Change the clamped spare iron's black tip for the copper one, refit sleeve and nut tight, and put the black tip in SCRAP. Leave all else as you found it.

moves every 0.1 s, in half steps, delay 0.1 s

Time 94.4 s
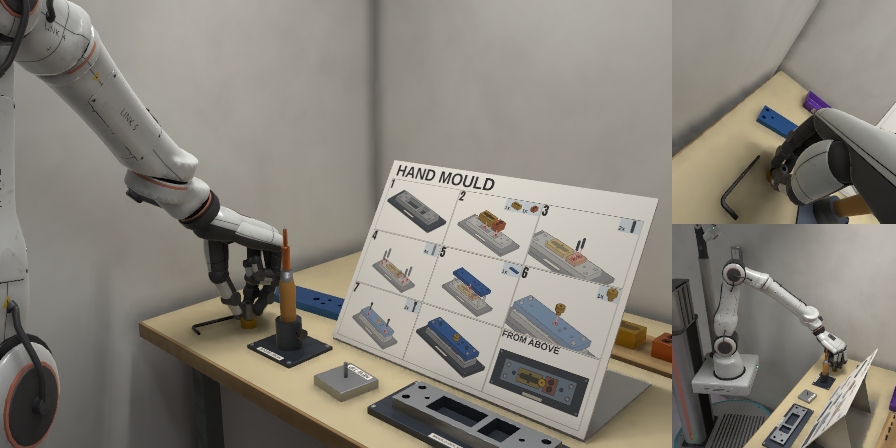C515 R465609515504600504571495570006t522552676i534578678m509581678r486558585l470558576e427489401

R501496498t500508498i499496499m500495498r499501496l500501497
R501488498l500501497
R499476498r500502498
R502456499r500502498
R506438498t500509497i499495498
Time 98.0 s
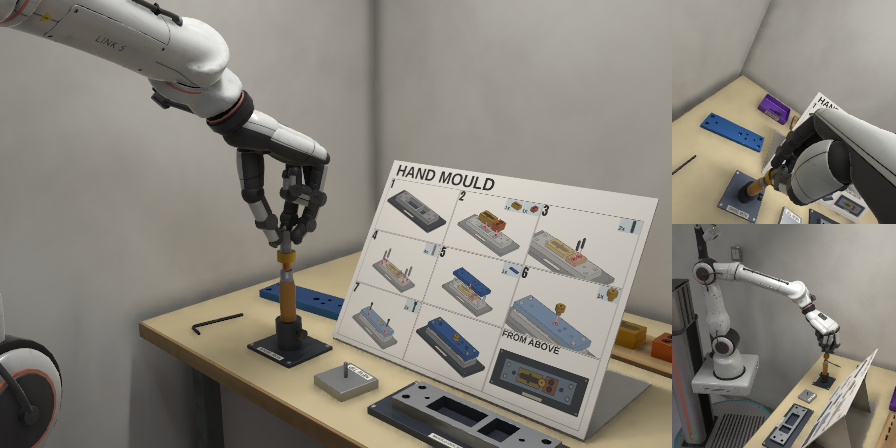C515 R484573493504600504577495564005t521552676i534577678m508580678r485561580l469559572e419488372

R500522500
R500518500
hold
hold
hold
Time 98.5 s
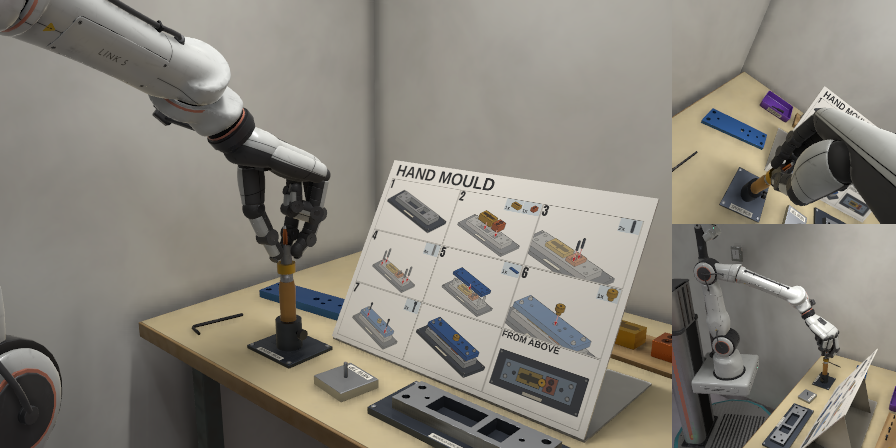C515 R484577493504600504577494564005t521552676i534577678m509580677r485561580l469559572e419488373

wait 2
Rt500505498i499498499m500498499
Rt500500499i500499500m500499500
R502498499t500499500i500501500m500501500
Rt500499500i500502500m500502500
Rt500498500i500503500m500503500
R499500498500498500500t500498500i500503500m500503500
R499506498498488501500t500491500i500512500m500509500r500497504l501498504
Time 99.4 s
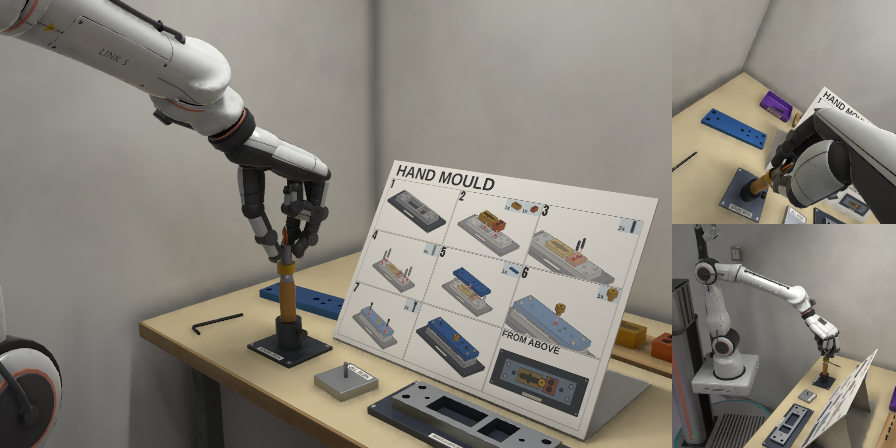C515 R484577493504600504576495565012t521549676i534580678m509583677r485561580l469559572e419488373

R499510498496478501500t500491500i500513500m500510500r501496505l500498504
R502514499497472503500r500498509l501498508
R502514499499472502500r500499505l501499506
R501512498499472502500r500500504
R501512498499472502500r500500503l500500502
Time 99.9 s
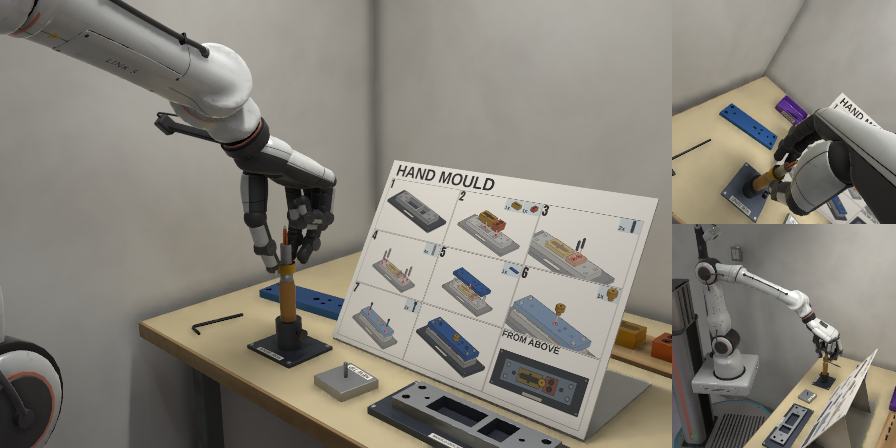C515 R484581492502600501558498581032t521540676i534593678m509593677r486557589l470556581e419488375

R502514499499472502500r500500503l500500503
R502512499499472502500r500500503
R501506498499470502500r500500503
R501500498500468500500l501499501
R500500500502464499500
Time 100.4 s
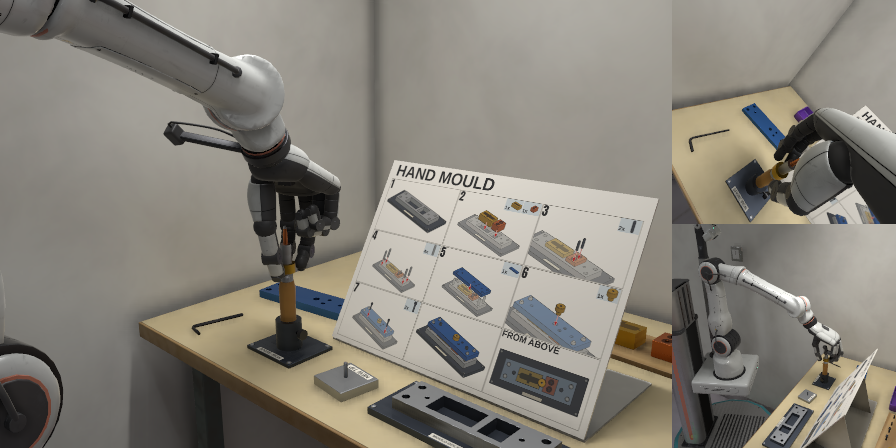C515 R484583492500600500533500594032t521540676i534593678m509593677r486557593l469556584e421487379

R500500500501462502500
R501500498501464502500
R501498498500468500500t500501500i500498500m500499500
R499498498500476500500t500504500i500496500m500496500
R500500500501484502500
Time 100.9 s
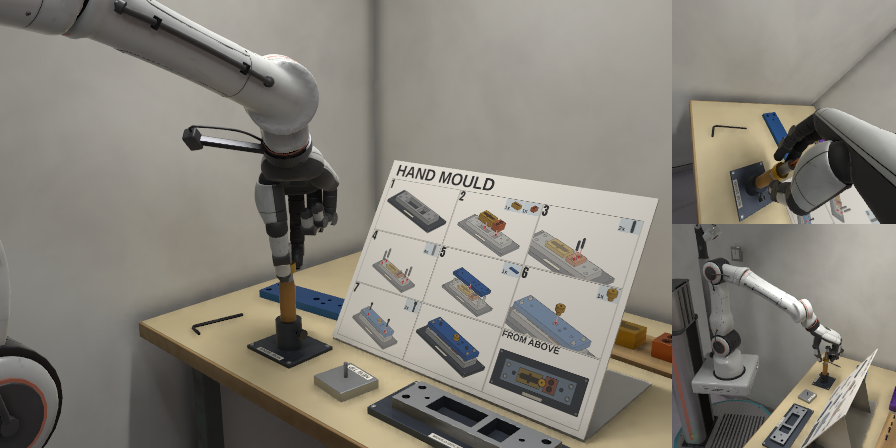C515 R484583492501600500502500600029t521541676i534591678m509592677r486557593l470555584e424487384

R500500500501492502500i500496500m500496500
Rt500503500i500496500m500496500
Rt500498500i500496500
R499500498i500496500m500496500
Ri500495500m500501500
Rt500504500i499499500m500499500
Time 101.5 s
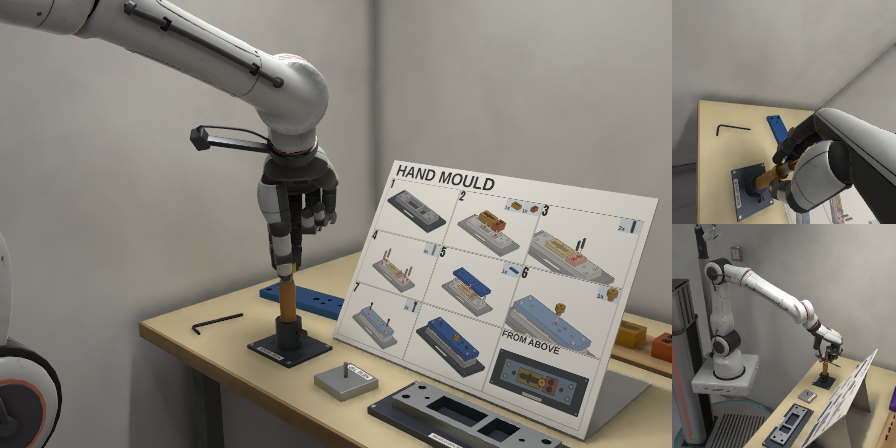C515 R484583493500600500499500600023t521541676i534585678m509587678r486557593l470555584e425487385

Rt501509499i499498499m500497499r500500497l500501497
R501500498500504500500t501513497i498496498m500495498r500500496l501500496
R501500498500510500500t501507498i499497498m500497498r500500496l501501496
R499502498500520500500r500500496l501501496
R499502498499530498500i499496499r500500496
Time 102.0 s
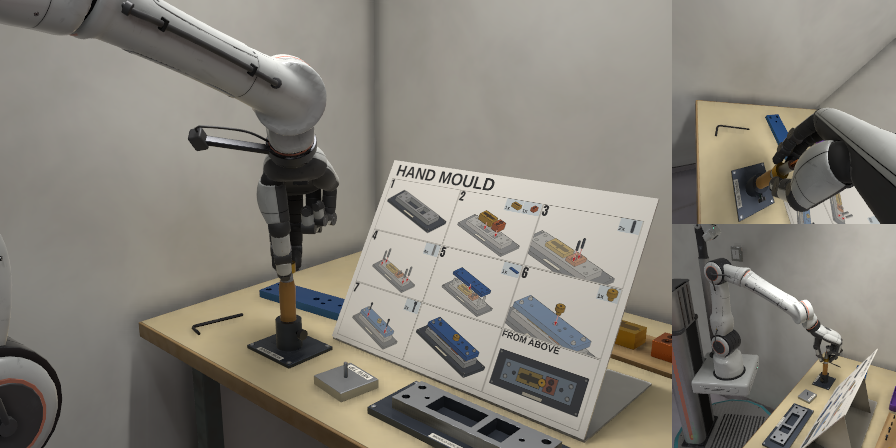C515 R484583492499600500504500600020t522545676i534585678m509587677r486557589l470556580e424487384

R499502498499536498500m500496499r500501496l501501497
R499502498500540500500t500507498i499495499r500501496l500501497
R499502498500542500500t500509498i499494498m500495498r500501496l500501497
R499502498500542500500r499501496l500501497
R501502498499540498500m500494498r499501497l500501497
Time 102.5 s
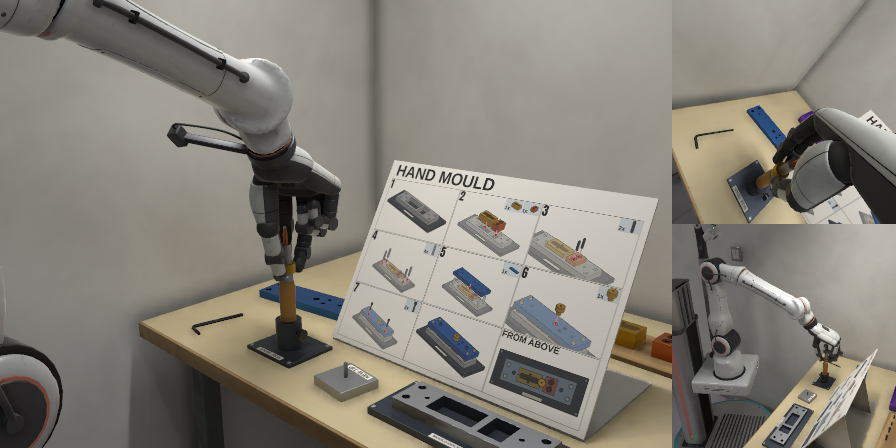C515 R484584492499600501540500592019t521545676i534585678m509587677r486558583l470558575e420487378

R501502498498538499500t501509498r499501497
R499502498498538501500r500502498l500501498
R499502498498540501500
R501504498498544501500
R501504498498550499500
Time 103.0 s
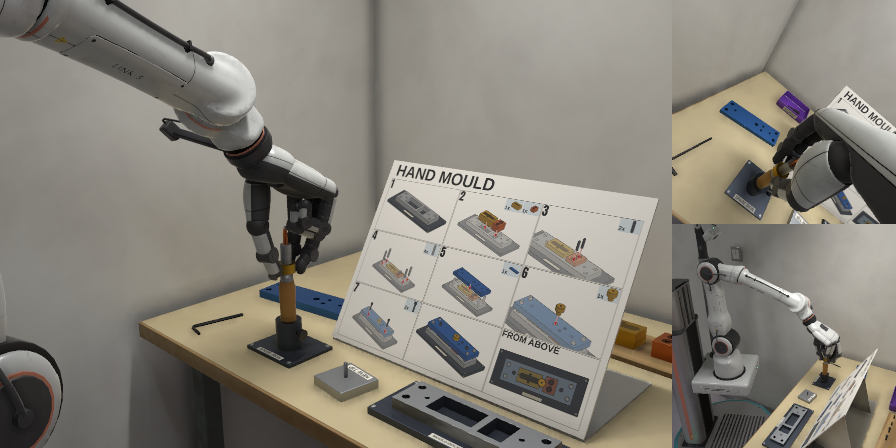C515 R484584493499600500571500571019t521545676i534585678m509587677r486560580l469559572e421487377

R501502498498556499500
R501504498498566501500
R501504498498576501500
R502504499498586501500
R502504499496596501500
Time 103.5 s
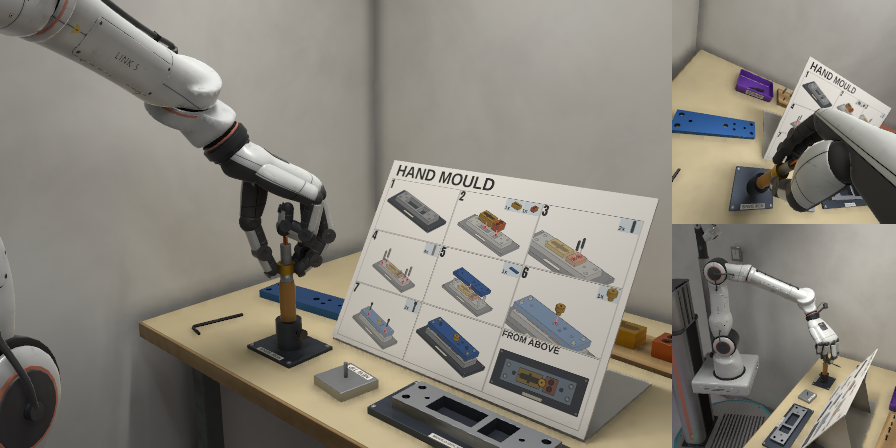C515 R484583493500600502599500517019t522545676i534585677m509586677r486560580l469560572e425487389

R501504498496600501500
R499504498496604501500
R499504498497604503500t501511497i499497499m500496499r499501499
R499504498497608503500
R499504498497600505500
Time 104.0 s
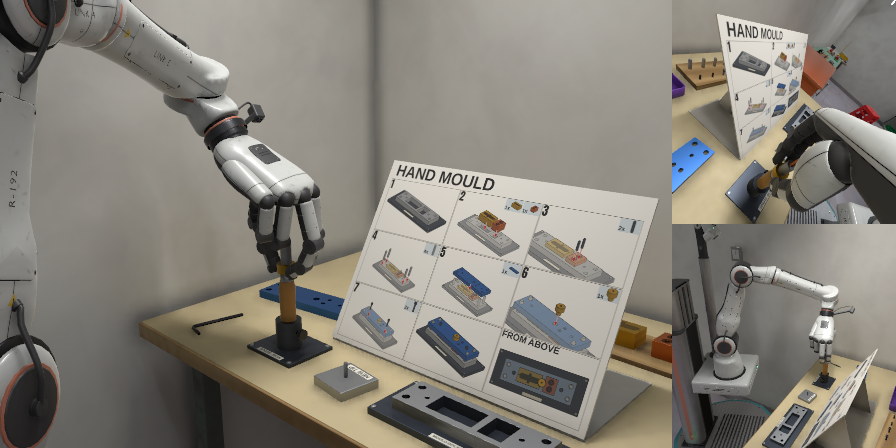C515 R485583493501600502570500428019t521544676i533584677m509586677r486561579l469560572e433495418

R499504498497586505500
R499502498499568504500t501505499i500498500m500498499
R498502499499548504500t500499500i500499500m500499500
R498502499499528504500i500501500m500501500
Rt500498500i500502500m500501500
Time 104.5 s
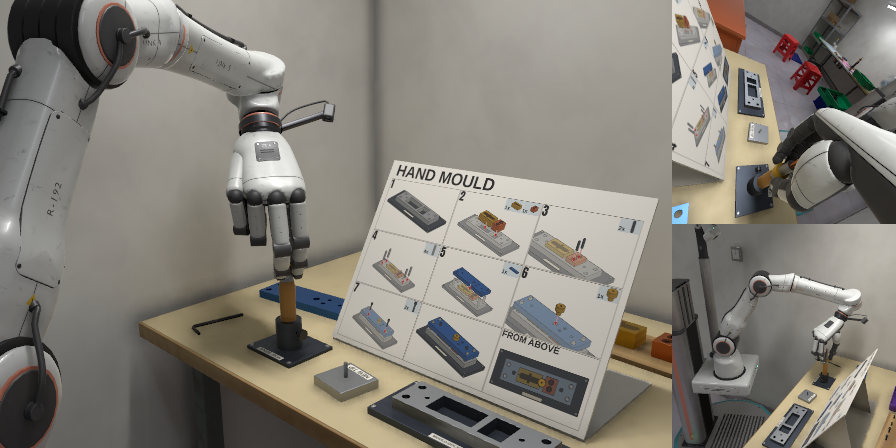C515 R485583493501600500511500401021t521544676i534585678m509587678r485561579l469560572e441502429

R498500499501502502500t500498500i500503500m500502500
Rt500497500i500503500m500503500
Rt500498500
Rt501500500i500502500m500502500r500499501l500499501
Ri500503500m500501500r501498506l500498505
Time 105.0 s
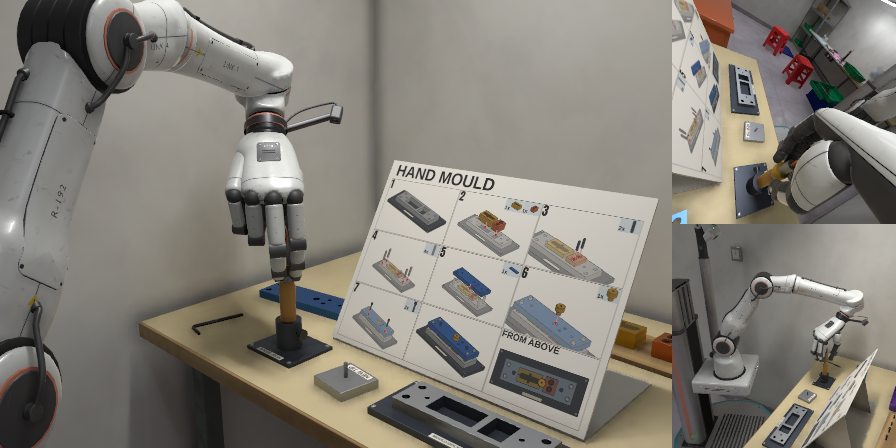C515 R485584493500600500509500400028t520540676i534589678m509591678r485561579l469560572e441502430

Rt501500500m500501500r501498505l500498504
Rr501498509l501498508
Rm500501500l500500505
Ri500501500r499500505l500501504
Rr499500503l501500502
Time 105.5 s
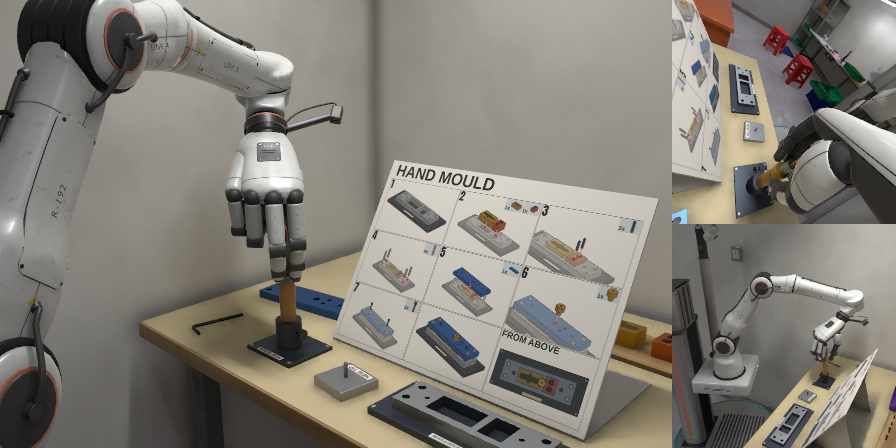C515 R484584493500600500509500400030t521541676i534591678m509592678r487557589l469557581e441502430

R499500498500498500500r499500503l501500502
R498500499500486500500r500500503
R498498499500472500500r500500502l500499502
R499496496500454500500
R501498498500434500500
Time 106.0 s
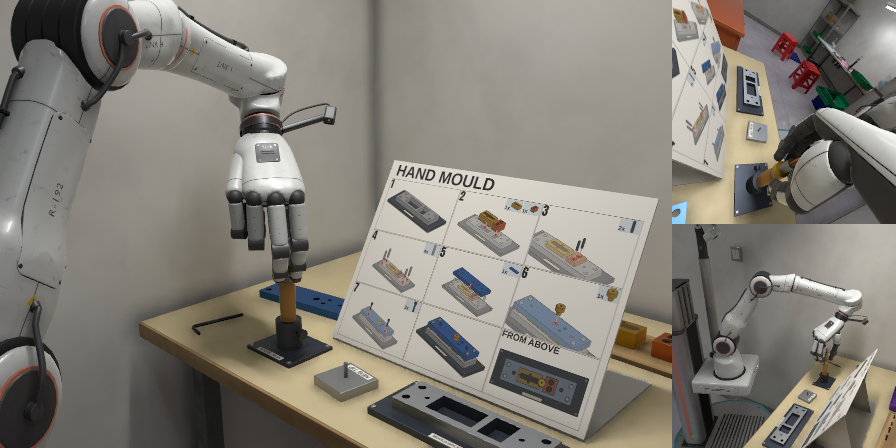C515 R484584493500600500524500403030t521541676i534592678m509592678r486557593l469557583e438500426

R499498498501416498500l501499501
R499496498501400498500
R499496496501398498500
R497496497501396498500
R499496496502396499500
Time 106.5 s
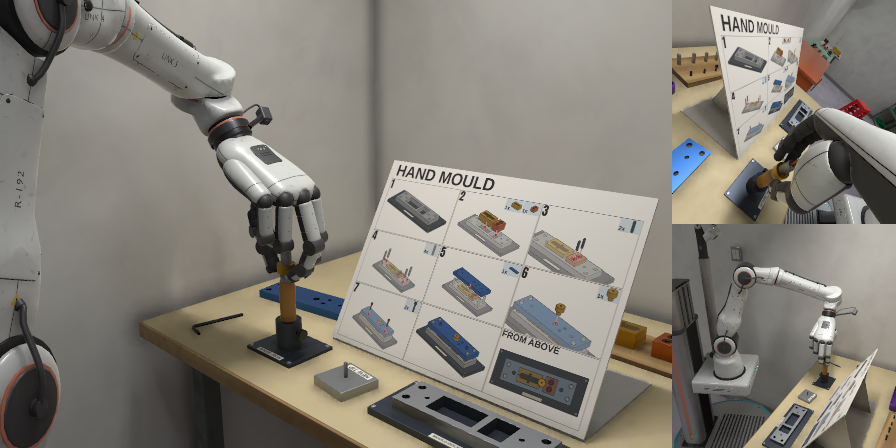C515 R484584493499600499590500456030t521541676i534592678m509592678r486557594l470555585e429490404

R499496496502398499500
R499496496504402499500
R499496496504408499500
R499496496504422499500
R501496498504436499500
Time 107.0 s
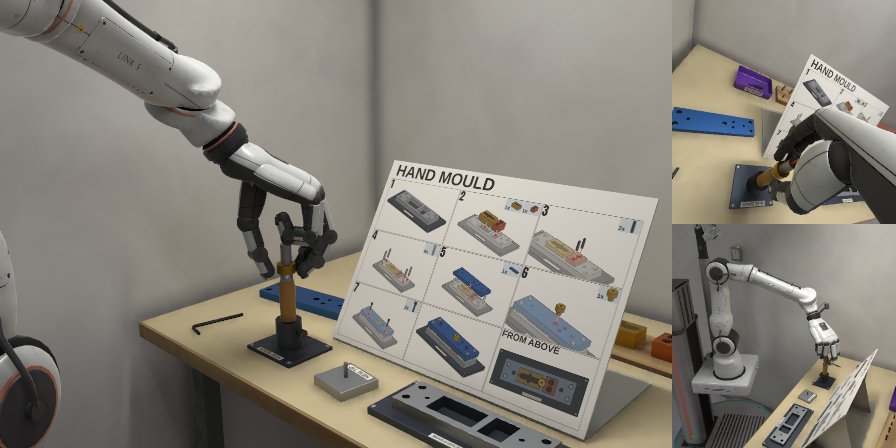C515 R484584492499600499590501544030t521541676i534592678m509592678r486557594l470555585e423487380

R501498498504446499500
R501498498502454499500
R501498498502458499500
R504496499502460501500
R503496497502462501500
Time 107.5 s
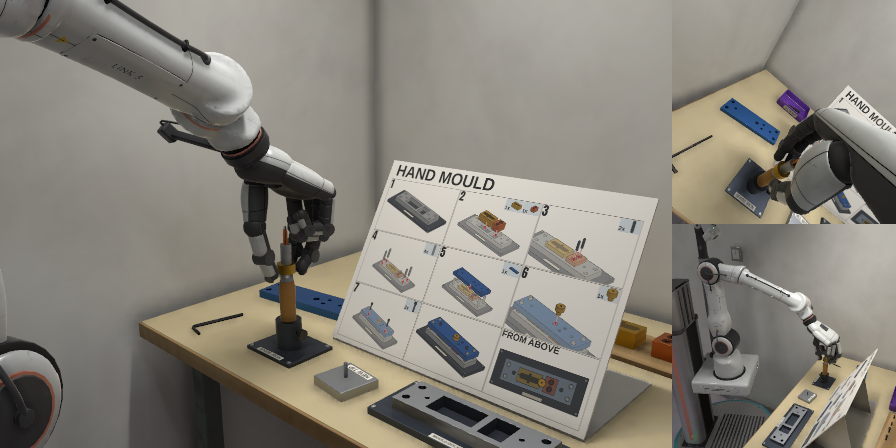C515 R484584492500600499559501581030t521541676i534592678m509592678r486557594l470555585e420487377

R502498499502464501500
R500498500502462501500
R502498499501460502500
R501500498501458502500
R501500498501454502500
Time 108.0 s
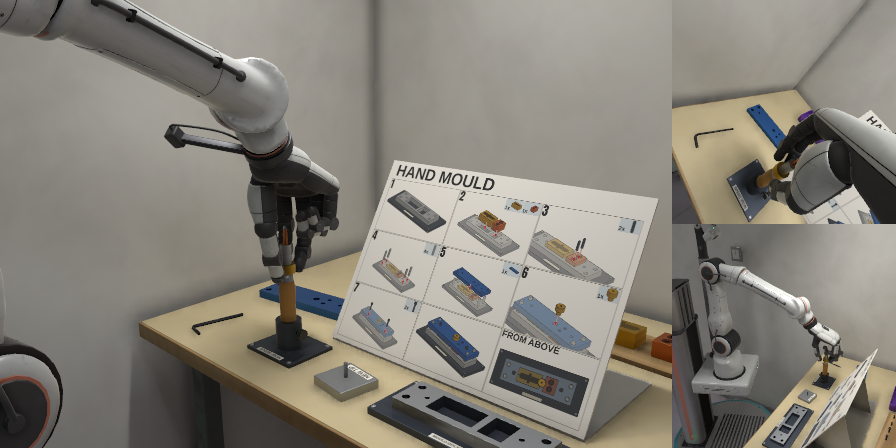C515 R484584492501600499525501597030t521541676i534592678m509592678r486557594l470555585e422487381

R500498500502450501500
R500498500501444502500
R502500499501438502500
R502500499501430502500
R500500500499422502500
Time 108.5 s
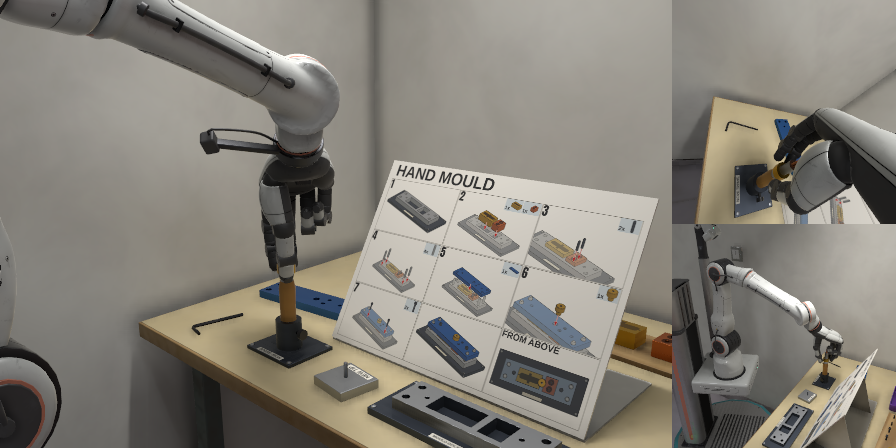C515 R484584492501600501472500596030t521541676i534592678m509592678r486557594l470555585e431488391

R500500500499414502500
R502500499497410503500t500502500i500498500m500497500
R502500499497416503500t500504500i500496500m500495500
R500500500497430503500
R500500500496450501500t500503500i500496500m500495500
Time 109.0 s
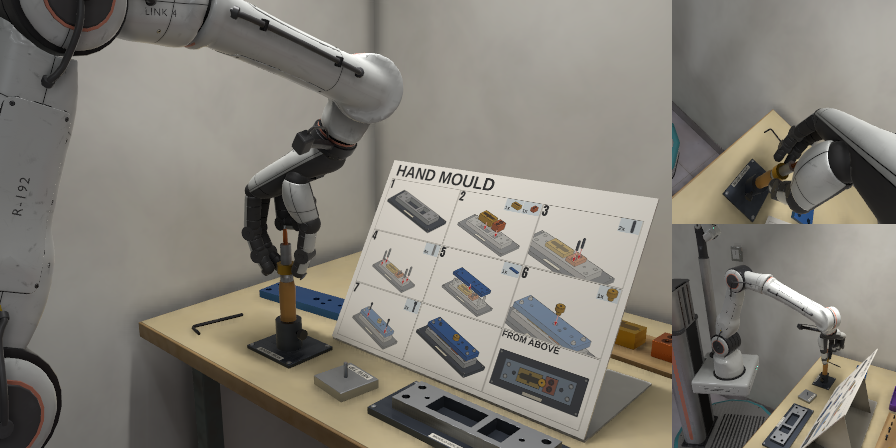C515 R484584492501600502412500548025t522543676i534590678m509589678r486557594l470555585e447494409

R500500500496468501500t500498500i500496500m500495500
R498500499497482503500i500496500m500499500
Ri500496500m500501500
R499500498498510501500i500496500
R501498498500526500500i500495500
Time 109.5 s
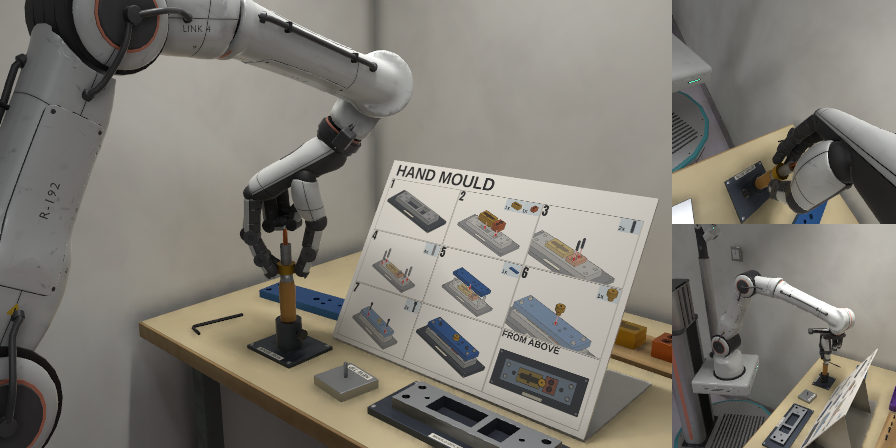C515 R484584493500600500404500528023t522541677i534584678m509587678r486557594l470555585e450496413

R501498496500546500500t500505499i499499499m500497499
R499498496500564500500t500511498i499497498m500494498r500500497l500501497
R499498498502582499500t501516496i498494497m499492497r500500496l501501496
R501496498502592499500m499492497r500500496
R499496498501592498500t501514496i498493498m499492497r500500496l501501496
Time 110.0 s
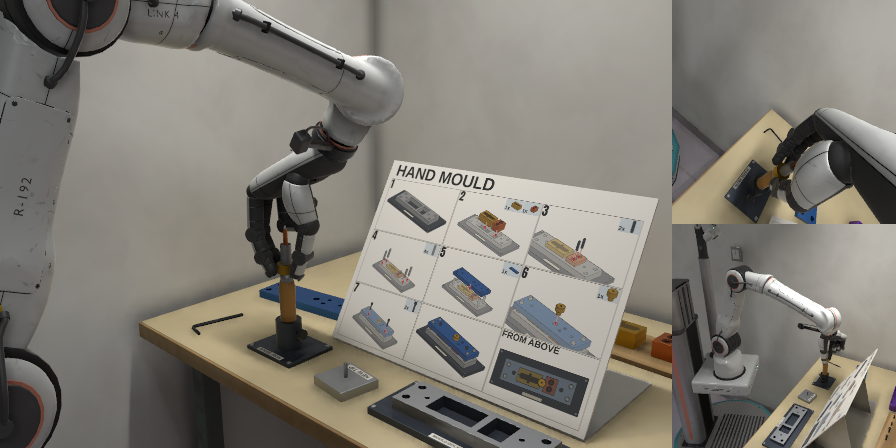C515 R484584492499600499435500576019t522544676i534583677m509586678r486557590l470556582e439490399

R499496498503584497500r500500496
R499496496503576497500i499492498r500501496l501501497
R501496496503568497500r500501496l500501497
R501496496501560498500
R501496496501554498500m500491496r500501496l500501497
